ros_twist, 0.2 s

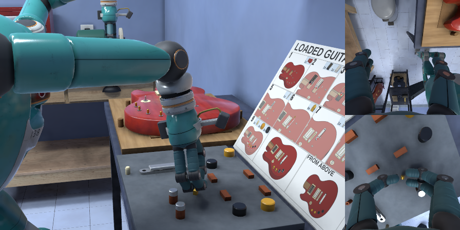R 504 -408 873, 23 -10 -97, -37 -93 1, 12, tips 0 -15 130, 12 14 131, -12 14 131. L 340 417 1026, 1 0 -100, 0 -100 0, 126, tips 0 75 145, 12 -74 147, -12 -74 147. Base. Camera 366 -1059 1209, 13 95 -29, 99 -13 0

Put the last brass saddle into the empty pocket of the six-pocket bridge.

right_twist: {linear: {x: 0.000, y: -0.001, z: -0.031}, angular: {x: 0.00, y: 0.00, z: 0.00}}
right_gripper: {position: 0.012}
right_thumb: {thumb_x: 0.000, thumb_y: 0.000, thumb_z: 0.000}
right_index: {index_x: 0.000, index_y: 0.000, index_z: 0.000}
right_middle: {middle_x: 0.000, middle_y: 0.000, middle_z: 0.000}
left_twist: {linear: {x: 0.000, y: 0.000, z: 0.000}, angular: {x: 0.00, y: 0.00, z: 0.00}}
left_gripper: {position: 0.126}
left_thumb: {thumb_x: 0.000, thumb_y: 0.000, thumb_z: 0.000}
left_index: {index_x: 0.000, index_y: 0.000, index_z: 0.000}
left_middle: {middle_x: 0.000, middle_y: 0.000, middle_z: 0.000}
cmd_vel: {linear: {x: 0.000, y: 0.000}, angular: {z: 0.00}}
